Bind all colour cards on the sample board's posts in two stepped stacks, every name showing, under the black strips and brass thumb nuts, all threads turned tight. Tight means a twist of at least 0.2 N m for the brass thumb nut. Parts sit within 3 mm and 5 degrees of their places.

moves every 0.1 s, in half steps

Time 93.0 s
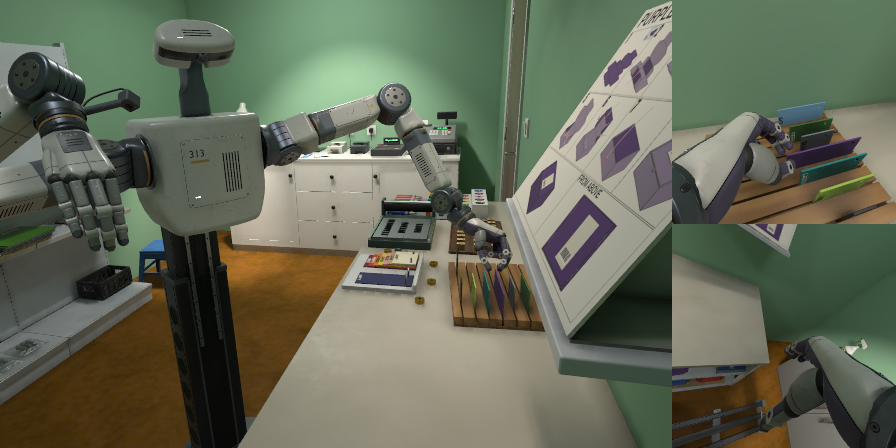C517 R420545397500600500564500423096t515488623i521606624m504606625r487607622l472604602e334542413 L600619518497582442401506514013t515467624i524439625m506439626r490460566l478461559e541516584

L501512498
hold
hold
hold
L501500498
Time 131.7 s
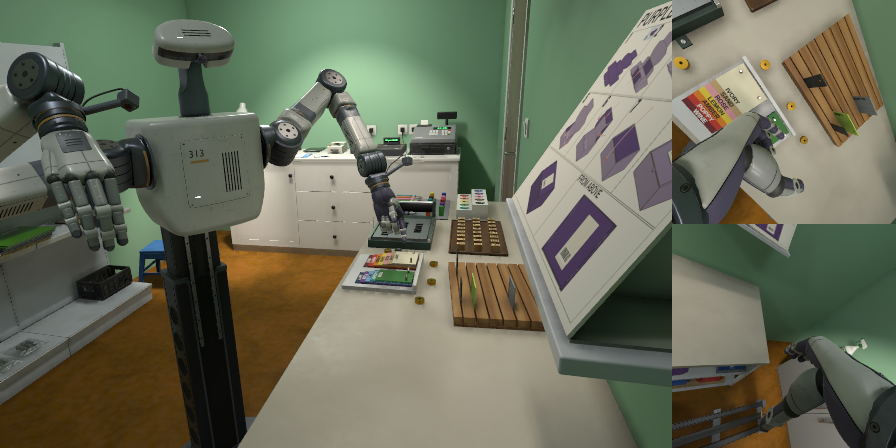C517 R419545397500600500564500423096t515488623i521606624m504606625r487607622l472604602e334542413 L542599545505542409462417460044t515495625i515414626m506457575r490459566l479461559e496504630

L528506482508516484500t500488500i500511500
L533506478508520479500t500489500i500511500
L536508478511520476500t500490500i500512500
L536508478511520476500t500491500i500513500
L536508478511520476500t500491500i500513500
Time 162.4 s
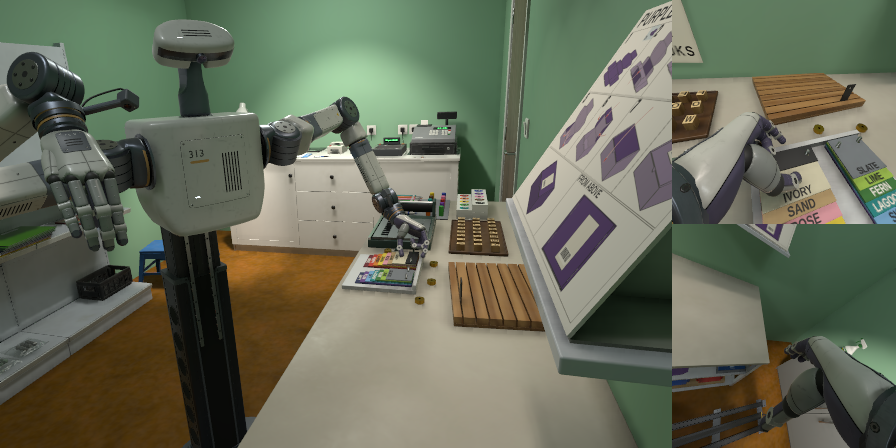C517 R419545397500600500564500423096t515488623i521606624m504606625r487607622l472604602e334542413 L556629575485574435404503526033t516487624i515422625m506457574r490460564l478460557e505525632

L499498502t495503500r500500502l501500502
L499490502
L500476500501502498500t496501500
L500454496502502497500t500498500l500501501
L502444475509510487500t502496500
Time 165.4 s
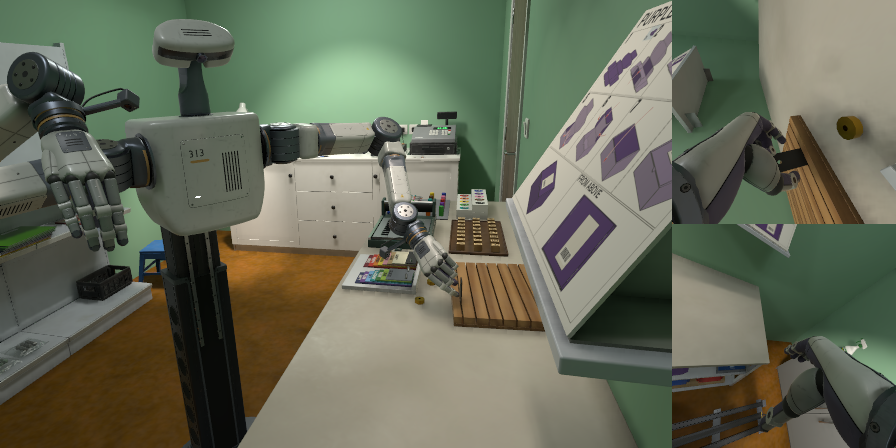C517 R419545397500600500564500423096t515488623i521606624m504606625r487607622l472604602e333541414 L570625505571569485520500598031t515485624i515422625m506457574r490460566l478461560e537541601

L525524497
L522522495t500496500i500505500
Lt500496500i500505500
Lt500496500i500505500
L499498502i500505500
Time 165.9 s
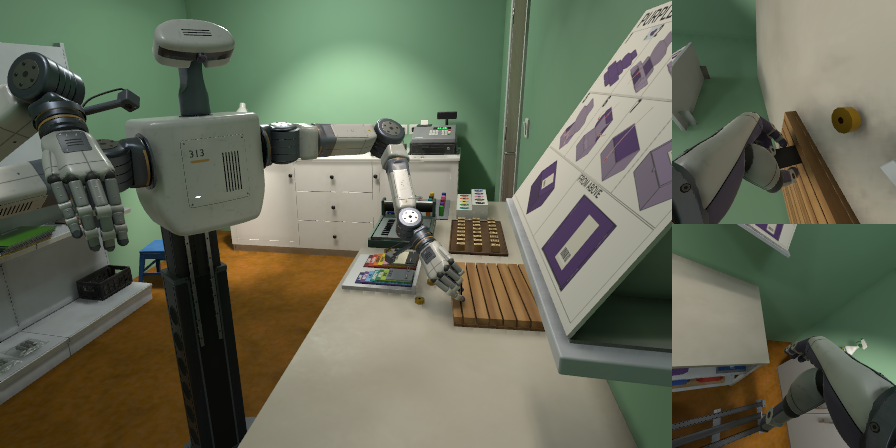C517 R420545397500600500564500423096t515488623i521606624m504606625r487607622l472604602e333541414 L574629504571569485520500598020t515478624i515430626m506457574r490460566l478461560e538542598

Lt500496500i500505500
Lt500496500i500505500
Lt500496500i500506500
Lt500498500i500504499
Lt501494499i501508498m500500498r500500498l500499498
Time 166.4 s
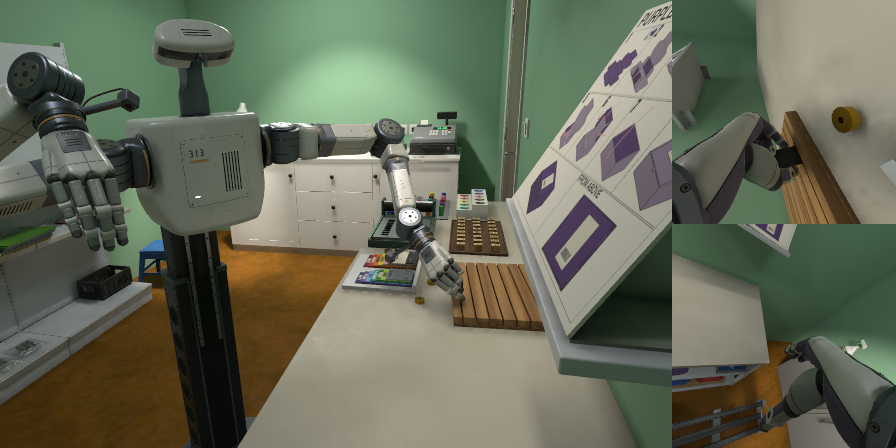C517 R419545397500600500564500423096t515488623i521606624m504606625r487607622l472604602e333541414 L574628504571569485520500598017t515477625i515433626m506457574r490460566l478461560e538542599

L500496500t501489497i502511496m500500497r500500497l501500497
L500474500m500500497l501499497
L499452502498498503500t501487497i502512497m500500497r500500497l501499497
L490442515489488517500i501511498m500500497r500500497
L482450531482476531500m500500497l500500498
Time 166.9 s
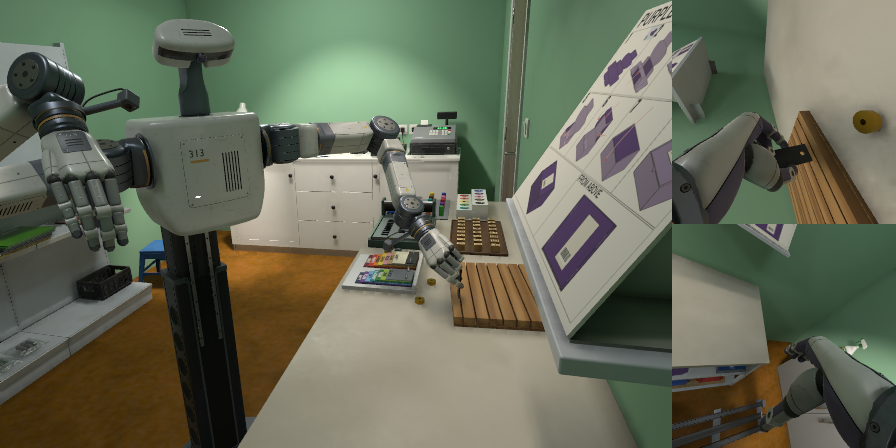C517 R420545397500600500564500423096t515488623i521606624m504606625r487607622l472604602e333541414 L572620506567573485515506599016t515476624i516434626m506456569r490460561l479460555e535540604

L477466543475466543500i501512497m500500497r500500497l500500498
L475484546471460548500
L475496546470460550500m500500497r500499497l500499498
L474498548469460549500
L473498549469458549500m500500497r500499498l500499498
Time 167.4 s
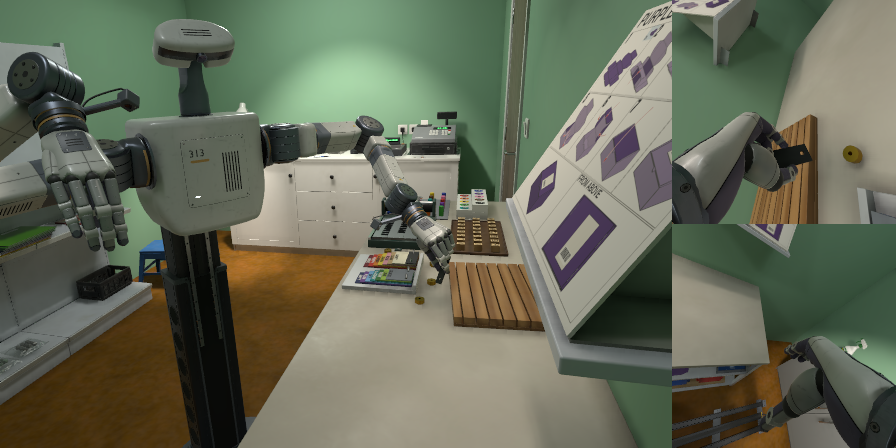C517 R420545397500600500564500423096t515488623i521606624m504606625r487607622l472604602e333541414 L565617518537591482473529592016t515476624i515434626m506456565r490459558l478459552e524540618

L473498549470460550500
L473500549470460550500
L475504550469460552500m500499499r499499499
L473508549470460550500
L472510551470460550500
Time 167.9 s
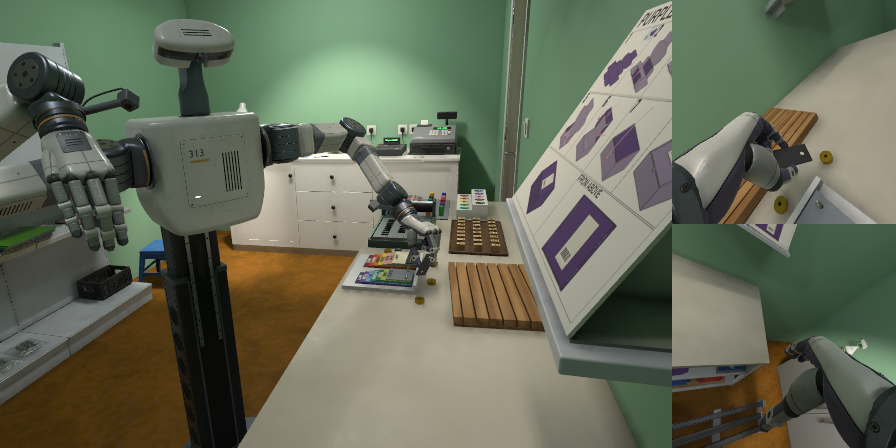C517 R420545397500600500564500423096t515488623i521606624m504606625r487607622l472604602e333541414 L556618530505593464431529566016t515476624i515434626m506456563r490458556l478459551e510542630

L472516551469460549500
L472522551469460549500
L473528549471462548500
L473532547474464545500
L479530536479472536500
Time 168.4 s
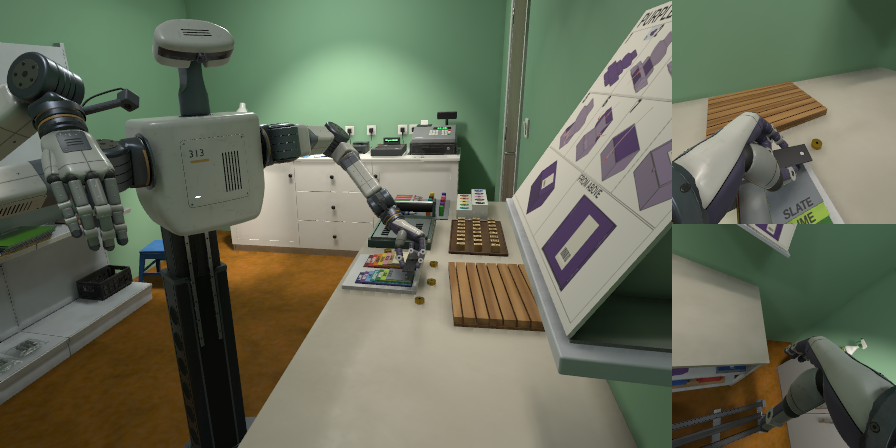C517 R420545397500600500564500423096t515488623i521606624m504606625r487607622l472604602e333541414 L548624541485577438405507532016t515476624i515434626m506455563r490458556l478459551e496546637

L484522525484480525500
L492512512
L498506506498496503500
hold
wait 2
L503504499498500499500
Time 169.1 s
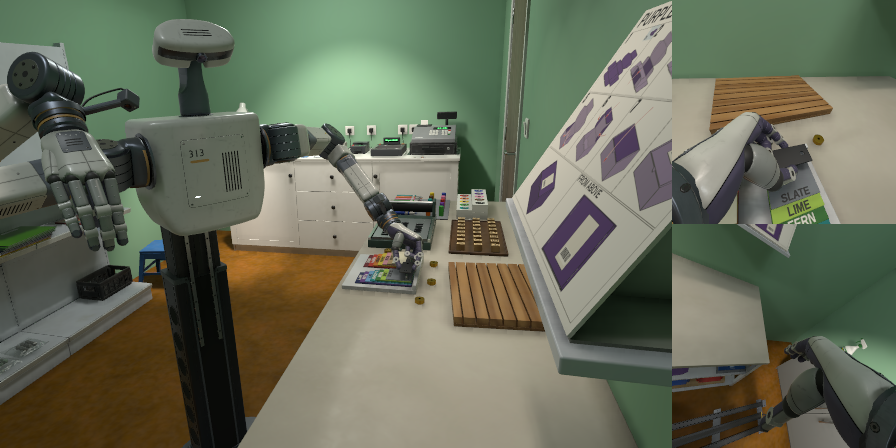C517 R419545397500600500564500423096t515488623i521606624m504606625r487607622l472604602e333541414 L547626544483573434403501526016t515476624i515434626m506455563r490458556l478459551e492547639

L503508499497500498500
L503510499
L502510501
L502508501
L500508500
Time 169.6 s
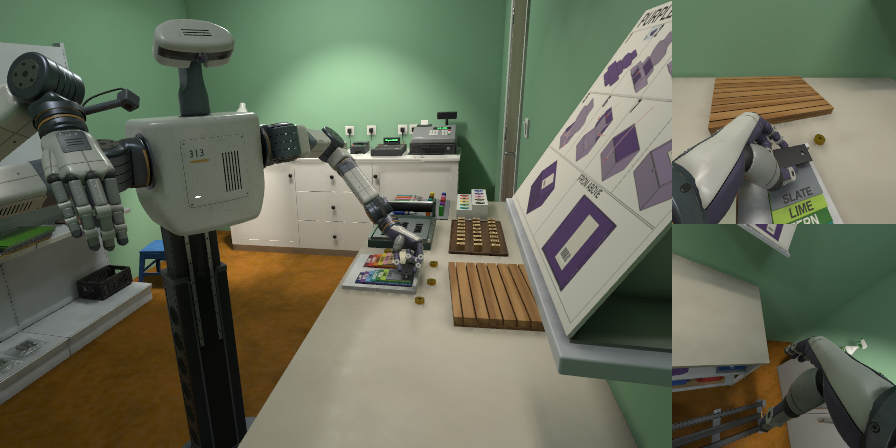C517 R419545397500600500564500423096t515488623i521606624m504606625r487607622l472604602e333541414 L548628543484572432403503525016t515476624i515434626m506455563r490458556l478459551e492550638

L500508500
L500508500
hold
hold
hold
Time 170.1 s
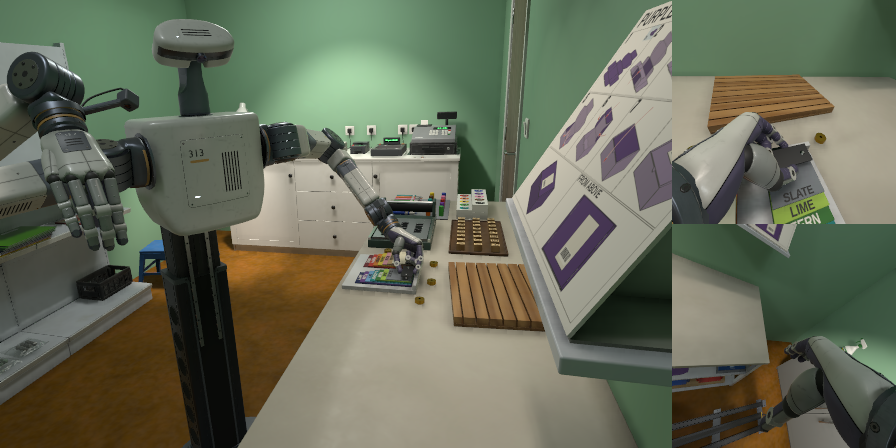C517 R419545397500600500564500423096t515488623i521606624m504606625r487607622l472604602e333541414 L548629544484572432403503526016t516476624i515434626m506455563r490458556l478459551e492551638

Lt499491499i501509498r500499500
Lt499497499i500503499
Lt500501500i500499500r500501500
Lt500503500i500497500r500501500
Lt500506500i501495500
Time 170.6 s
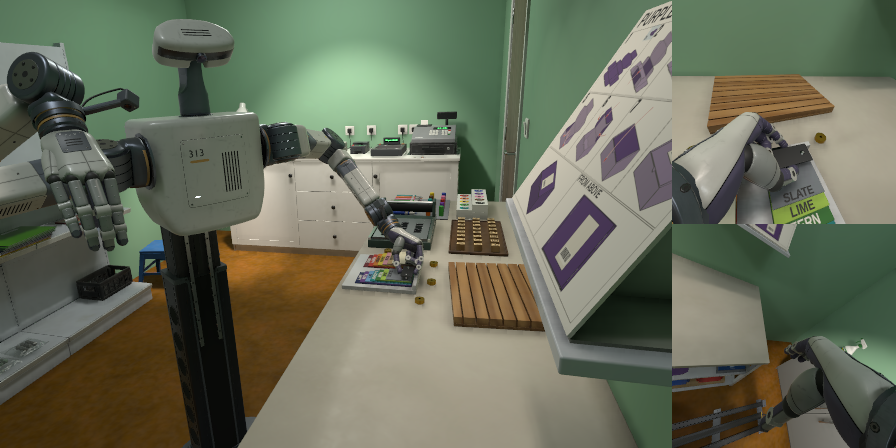C517 R419545397500600500564500423096t515488623i521606624m504606625r487607622l472604602e333541414 L548629543484572433403503526019t517477624i515431626m506455563r490459556l478459551e492551638

Lt499511500i501488499m500501505r500501504l500500503
Lt498512500i500491500m500502507l500501503
Lt497511500i500495500m500501509r500499505l501502506
Lt496508500m500500506r500500505
Lt496506500i500501500m500499504l500500503
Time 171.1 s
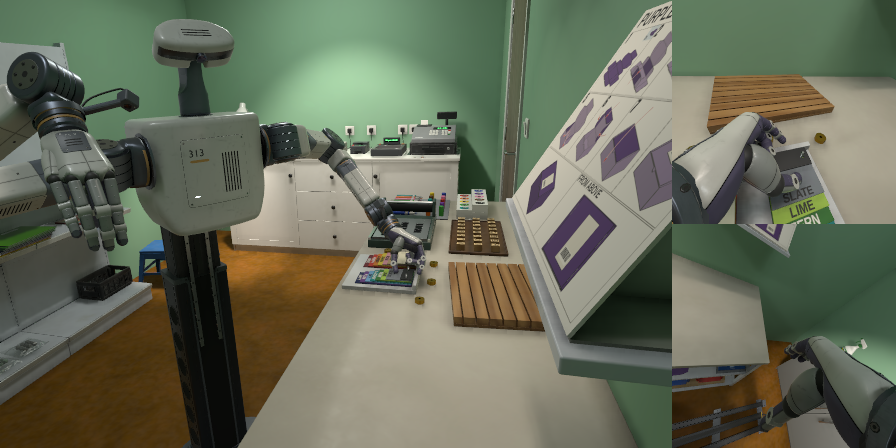C517 R419545397500600500564500423096t515488623i521606624m504606625r487607622l472604602e333541414 L548629543484572432403503525034t517488624i515422626m506457573r490459563l479461557e492551638

L500500500r500501503l500500502
L500494500t496503500r500500502
L500486500t496502500m500500501
L500472500t497500500r500500501l501500501
L500458500t501494500
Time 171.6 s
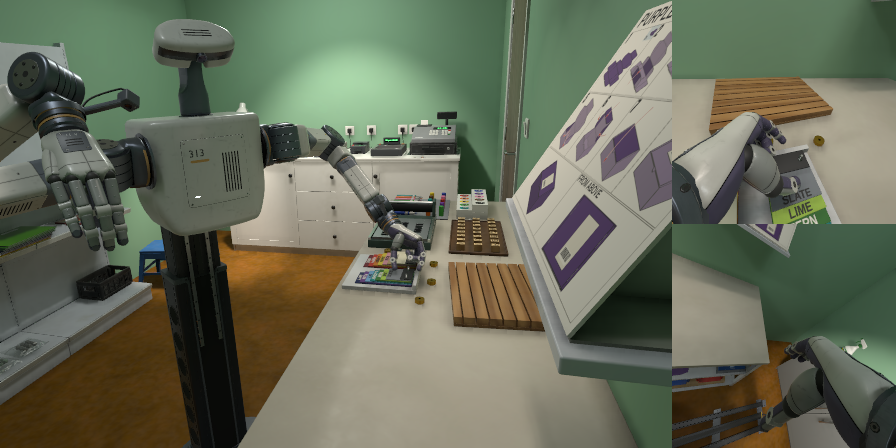C517 R420545397500600500564500423096t515488623i521606624m504606625r487607622l472604602e333541414 L548625544484572433403503525037t512491624i515422626m506456574r490460566l479461559e492548639

L500434496503500499500t502493500
L501414487507498500500
L502410468520492499500
L501422453530486498500t501499500
L502444456530486498500
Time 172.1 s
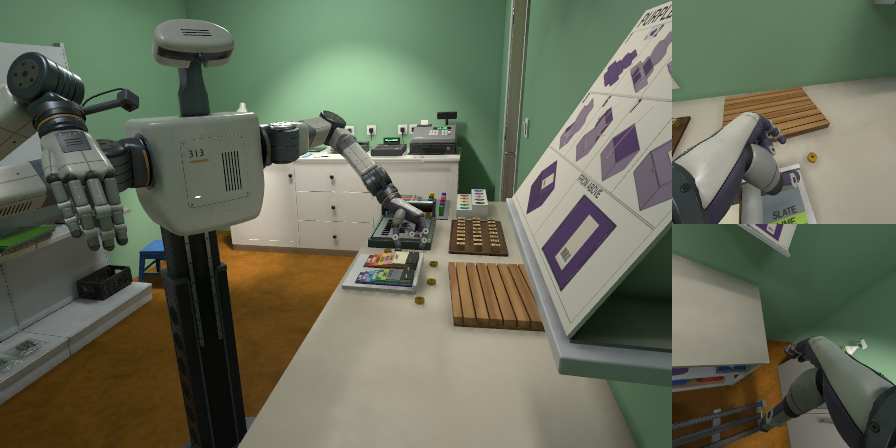C517 R419545397500600500564500423096t515488623i521606624m504606625r487607622l472604602e333541414 L548605537489582444402500519030t515484624i515422626m506456574r490460566l479461559e494536638

L502468471522490500500
L501486487512494500500
hold
hold
hold
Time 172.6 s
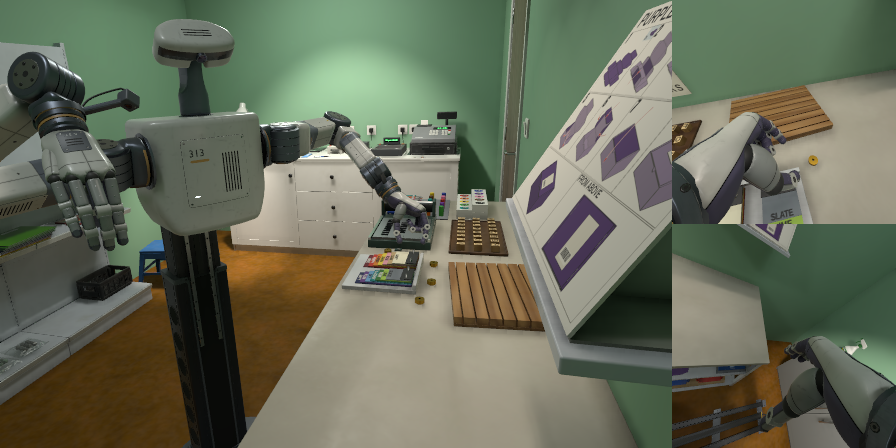C517 R419545397500600500564500423096t515488623i521606624m504606625r487607622l472604602e333541414 L548603535491586450401499516030t515484624i515422626m506456574r490460566l479461559e499536636

hold
R500498500 L502498501
R500488500e500488500 L502488501e500492500
R500472500e500474500 L500474500e500476500
R500460500e500458500 L500460500e500460500
R500450500e505456496 L500450500e499454502
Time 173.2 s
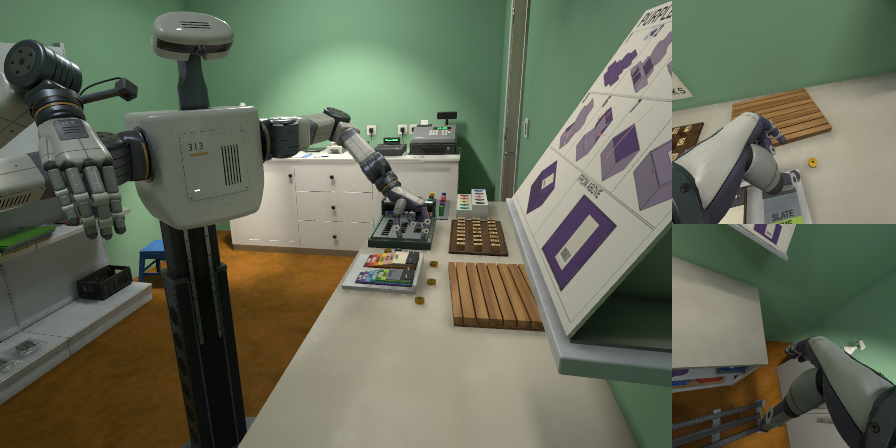C517 R419540397500600500564500423096t515488623i521606624m504606625r487607622l472604602e334537413 L549598535491586450401499516030t515484624i515422626m506456574r490460566l479461559e498532637

R500448500e508460495 L500448500e496456502
R500450500e507458497 L500452500e497454501
R500456500e500456500 L500456500e500454500
R500460500e499456502 L500460500e500458500
R500458500e500456500 L498456499e500458500
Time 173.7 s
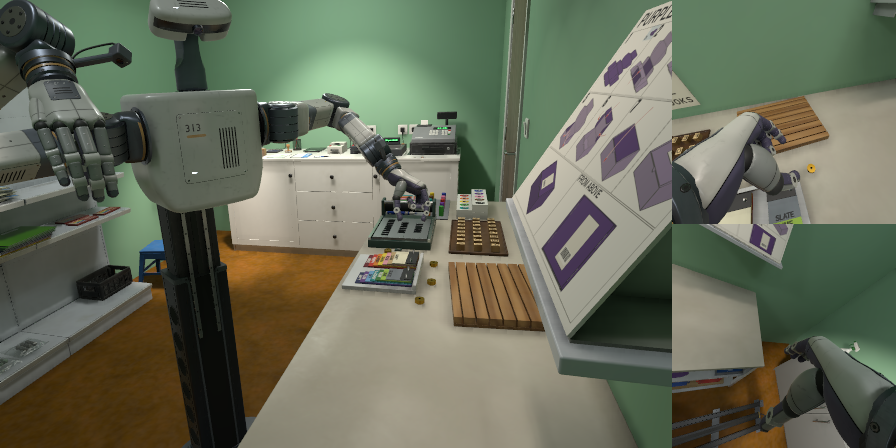C517 R419528397500600500564500423096t515488623i521606624m504606625r487607622l472604602e335526413 L549586535491586450401499516030t515484624i515422626m506456574r490460566l479461559e498520637

R502458501e500458500 L500458500e500458500
R500456500e500458500 L500458500e500456500
R500460500e499458502 L500460500e500458500
R500456500e500454500 L500454500e500454500
R500458500e500456500 L500458500e500458500
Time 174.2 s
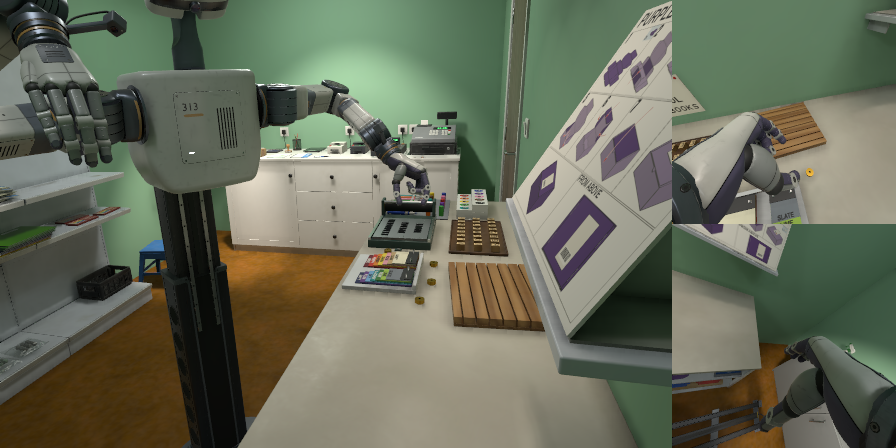C517 R420517397500600500564500423096t515488623i521606624m504606625r487607622l472604602e335515413 L549574535491586450401499516030t515484624i515422626m506456574r490460566l479461559e498509637

R500464500e500462500 L500466500e502464501
R500470500e496464502 L500470500e503466499
R500478500e492466505 L500476500e503468499
R500488500 L500488500
Re499494502 Le500496500
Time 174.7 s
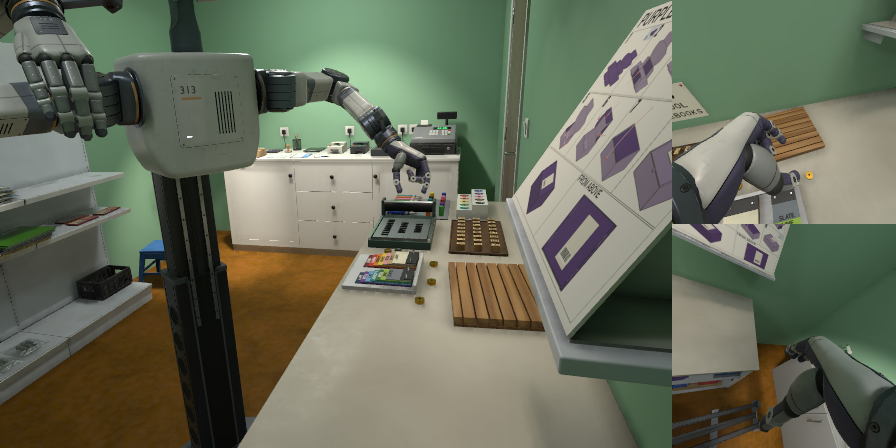C517 R419510397500600500564500423096t515488623i521606624m504606625r487607622l472604602e333506413 L549568535491586450401499516030t515484624i515422626m506456574r490460566l479461559e498501637

hold
hold
hold
hold
B498503500
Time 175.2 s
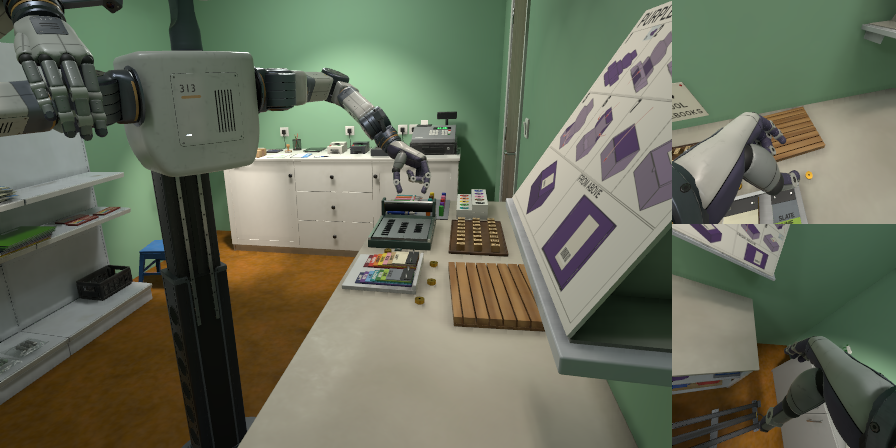C517 R420510397500600500564500423096t515488623i521606624m504606625r487607622l472604602e334506414 L549568535491586450401499516030t515484624i515422626m506456574r490460566l479461559e498501637

B492512500
B484524500
B475536499
B469544499
B466549499
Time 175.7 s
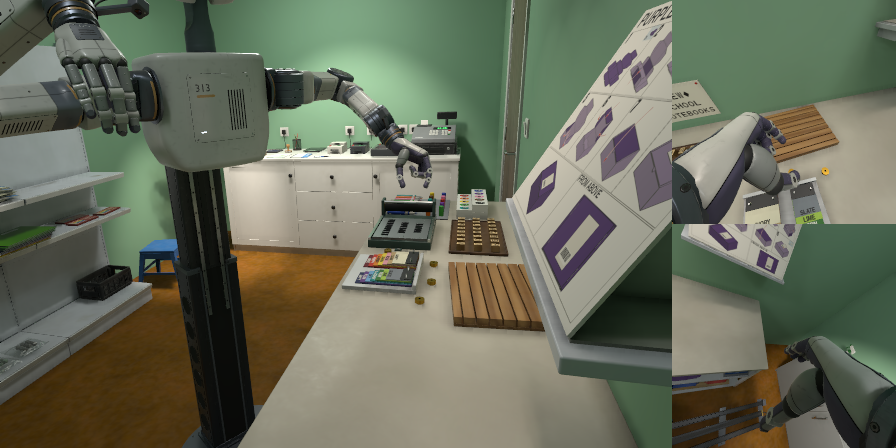C517 R424510415500600500564500423096t515488623i521606624m504606625r487607622l472604602e338506429 L554568553491586450401499516030t515484624i515422626m506456574r490460566l479461559e503501652

B465551500
B467549500
B471542500
B478531499
B486520499
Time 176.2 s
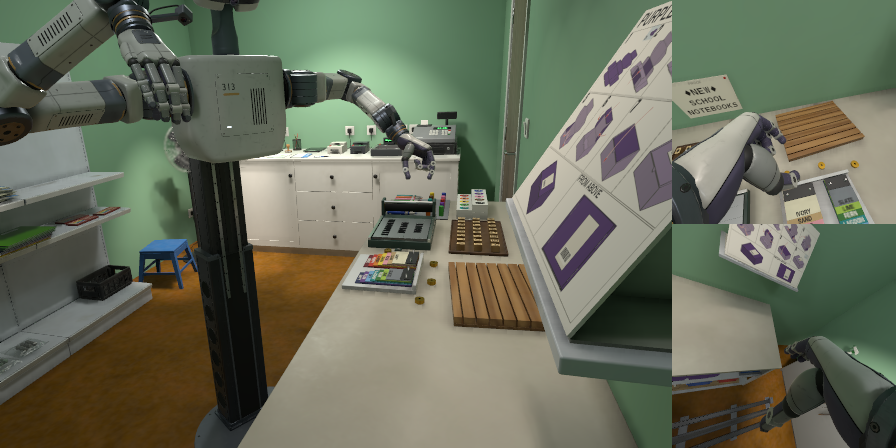C517 R432509442500600500564500423096t515488623i521606624m504606625r487607622l472604602e345506457 L561568580491586449401499516030t515484624i515422626m506456574r490460566l479461559e510501679

hold
hold
hold
hold
hold
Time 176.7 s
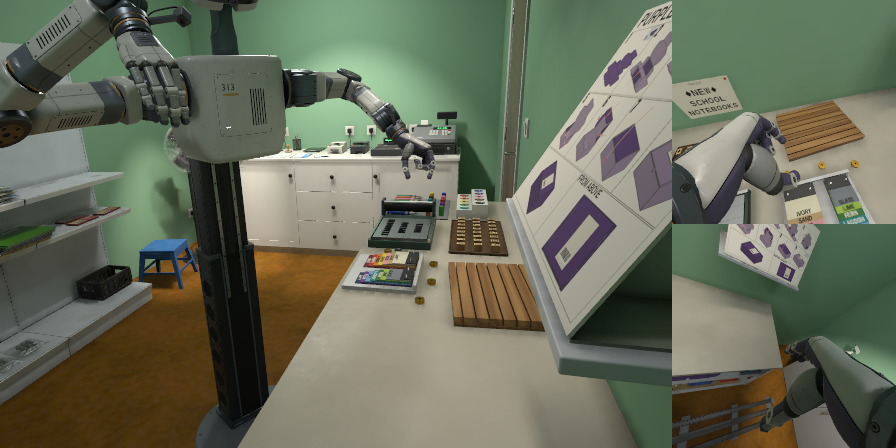C517 R431510440500600500564500423096t515488623i521606624m504606625r487607622l472604602e345506459 L561567578491586450401499516030t515484624i515422626m506456574r490460566l479461559e511501681

hold
B500500500
Lt500503501i501495501m500500505
Lt500512501i503486501m499496523
Lt500521500i505481500m498473543
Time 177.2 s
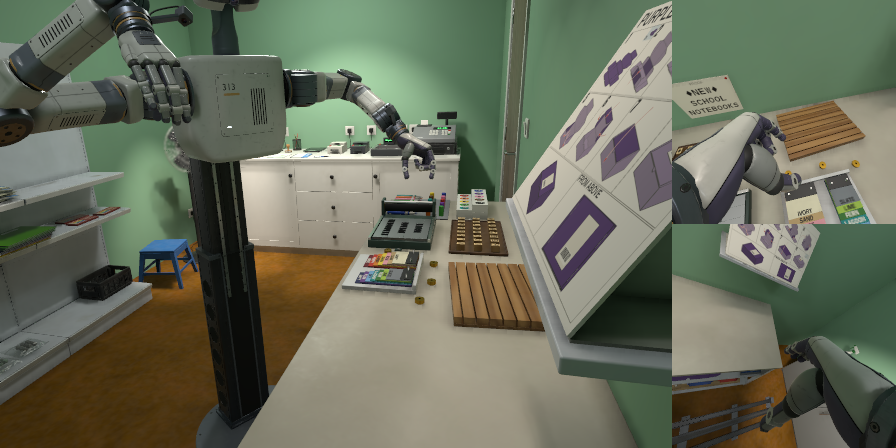C517 R431510441500600500564500423096t515488623i521606624m504606625r487607622l472604602e345506459 L561568579491586450401499516042t515492625i517413627m506456590r490460566l479461559e511501681

Lt500523498i506482499m499449544
Lt500517498i506485498m500443526
Lm502468507
Lm502483499
hold
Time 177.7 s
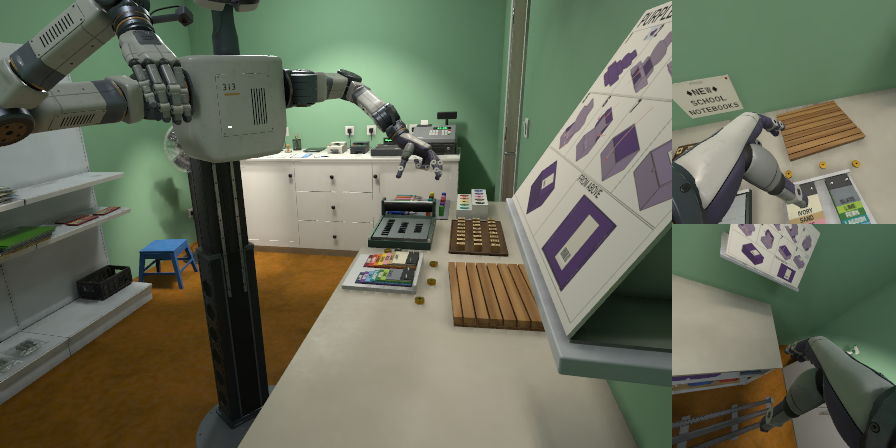C517 R431510442500600500564500423096t515488623i521606624m504606625r487607622l472604602e345506459 L561568579491586450401499516096t515512623i524396625m506397625r490460566l479461559e511501681

L499504494t500494502i500507501m500507500
L496516481504496500500t500483501i500512500m500512500
L493530462509494501500i500510500m500512500
L490546441514490500500m500512500
L489560424519486500500t500490500i500508499m500512500
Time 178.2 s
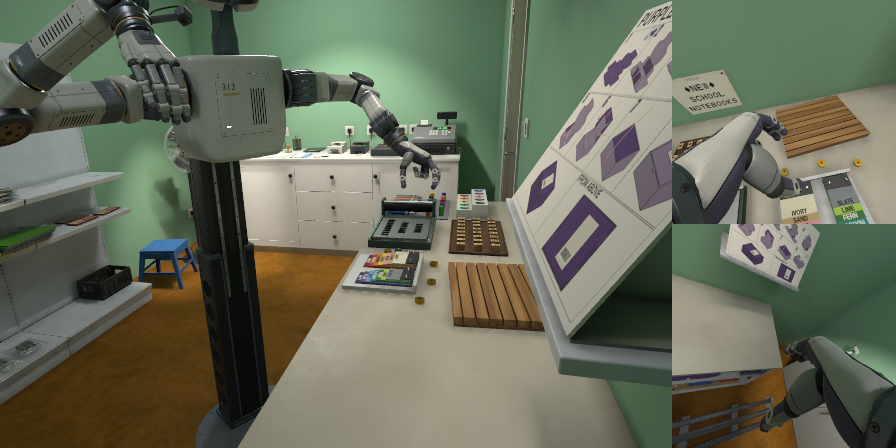C517 R431510442500600500564500423096t515488623i521606624m504606625r487607622l472604602e345506459 L559575571493589455401497511070t515495624i524408626m506412625r490460566l479461559e522505675

L488568411522484500500t500486500i500511500m500512500
L487572406522484500500t500487500i500511500m500512500
L484574407522484500500i500511500m500505500e621506314
L482574405523484501500t500498500i500505500m500505500e592522307
L482574405523482501500t500502500i500501500m500501500e564532308
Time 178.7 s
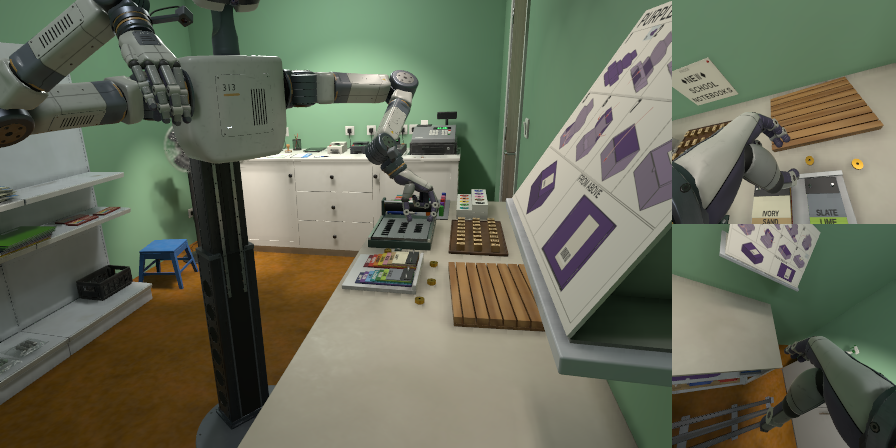C517 R431510442500600500564500423096t515488623i521606624m504606625r487607622l472604602e346506459 L556594548498596473400496495043t515482624i524424626m506425625r490460566l479461559e555507634

L482574403523482501500t501494499i500503499m500506499r500500499l500500499e538536311
L483576404523484501500t500501500i500501500m500501500r500501500l500501500e512546322
L482576405523484501500t500492499i500505499m500504499r500500499l500500499e492550338
L483578408522484500500t499501500i500501500m500498500r500500501l500500501e476552352
L485578417519486500500
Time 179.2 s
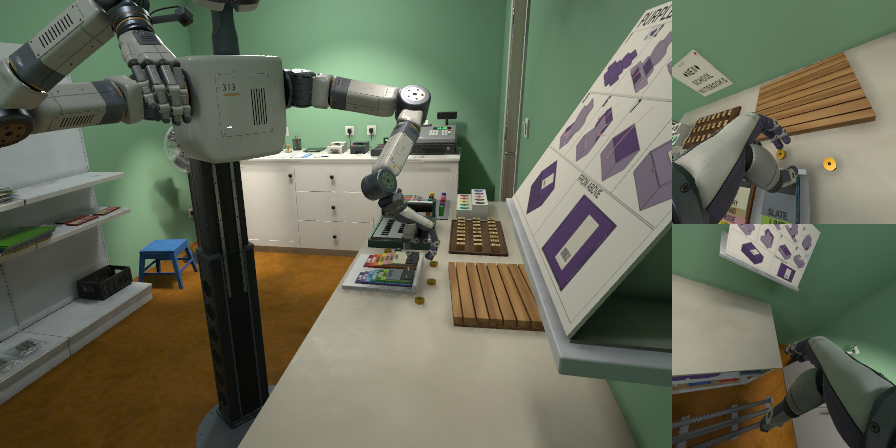C517 R431510441500600500564500423096t515488623i521606624m504606625r487607622l472604602e346506459 L553614525500600492402498480036t515478624i524427625m506428625r490460566l479461559e557519590

L488582430514488500500
L491580451512492500500
L494568472507496500500
L500548488e478528472
L501524498
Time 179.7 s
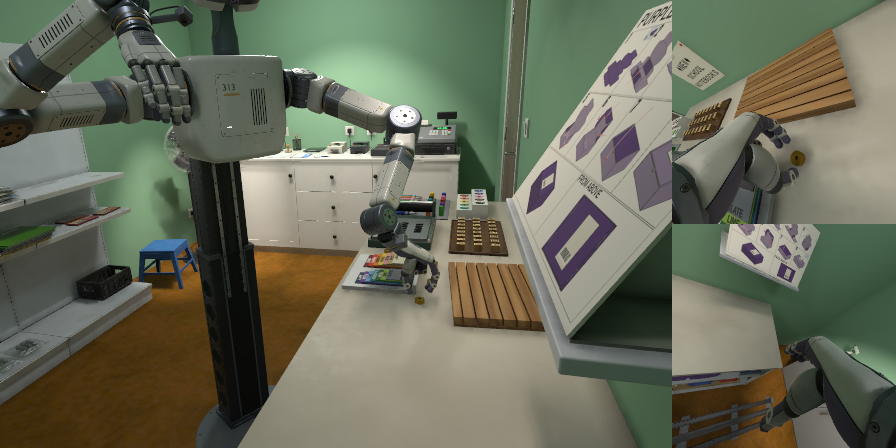C517 R431510442500600500564500423096t515488623i521606624m504606625r487607622l472604602e346506459 L551631516500600500403500475039t515480624i524426625m506426625r490460567l479461560e548532572

L500508500
hold
hold
hold
L500516496t500494500i500506500m500506500
L500532493t500489500i500511500m500511500
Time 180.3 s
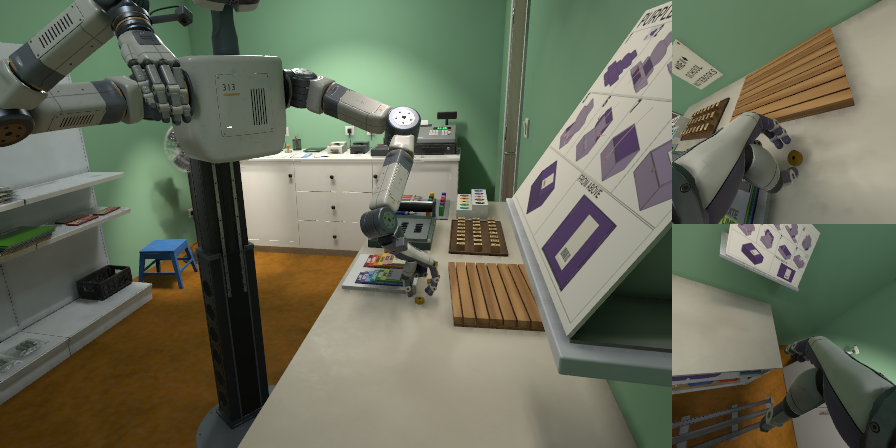C517 R431510442500600500564500423096t515488623i521606624m504606625r487607622l472604602e346506459 L551633515500600500403500475033t515477624i524430625m506429625r490460567l479461560e547533571

L497532493i500511500m500511500
L499520497t501500500i499500500m500501500r500500499
Lt501496499i499501499m500501499r500500498l500500499
Lt501490497i499503498m500503498r500500497l500500497
Lt501486497i500507499m500506498r500500497l501500497
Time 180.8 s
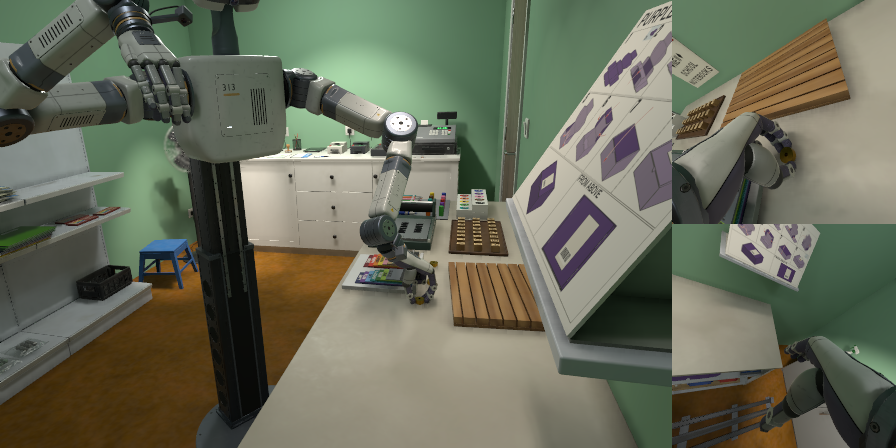C517 R431510442500600500564500423096t515488623i521606624m504606625r487607622l472604602e346506459 L550637515500600500403500475019t515470623i523435624m506435624r490460564l478461558e545536569

Lt500493498i500504499m500504499r500500497
Lt500494499r500500497l501499497
Li499504499r500500497
Lm500504499r500500497l500500498
L500496500t501492498i499504499r500499497l500500498
